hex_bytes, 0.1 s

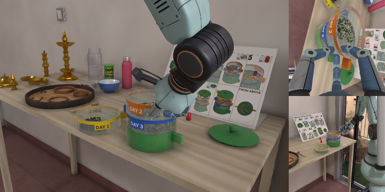R 48 213 564, -19 67 71, 74 -38 56, 16, tips 0 -15 145, 16 9 146, -13 6 144. Base. Camera 341, 1 30 96, 100 -2 0

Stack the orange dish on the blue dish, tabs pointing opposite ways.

800800800800800800C018008008008008008007ED80C804800800800
